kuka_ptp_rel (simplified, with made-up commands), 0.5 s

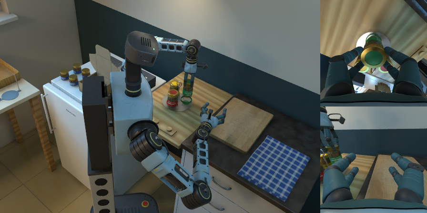R joints 44 30 -75 112 -28 -22 168, 482 121 164, 59 81 0, 81 -59 0, 76, tips 19 -46 131, 19 46 131, -19 46 131, -19 -46 131. L joints 100 83 -92 112 -86 97 -79, 408 383 160, 0 0 -100, -32 -95 0, 43, tips 19 30 130, 19 -30 131, -19 -28 131, -19 29 131. Torso joints 704. Base. Camera -49 -981 1158, 16 75 -64, 98 -17 5

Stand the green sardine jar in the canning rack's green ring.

R: GRIP(75.7)
L: PTP_REL {A1 -3.07, A2 0.92, A3 -1.91, A4 1.42, A5 -2.85, A6 -4.25, A7 0.25}
L: GRIP(28.4)
